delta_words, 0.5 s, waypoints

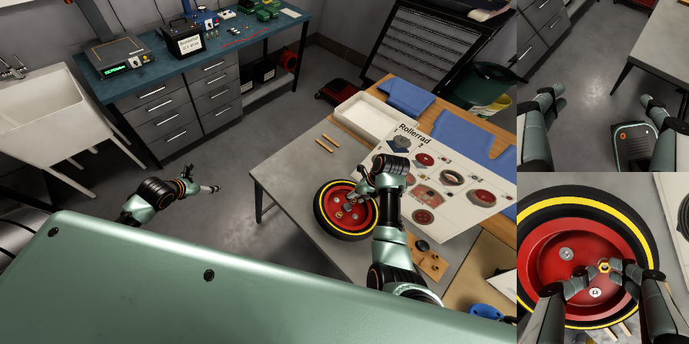R 382 699 296, 0 100 0, 97 0 23, 16, tips 0 -17 146, 12 16 146, -12 16 147. L -211 646 342, 25 79 56, 92 0 -40, 107, tips 0 63 145, 12 -61 147, -12 -62 147. Base. Camera 797, 0 86 51, 100 0 0

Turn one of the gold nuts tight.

R right 2 near 2 ccw 64 open 1t500500500i500500500m500500499 L right 0 close 1t500500500i500500500m500500500 B500500500
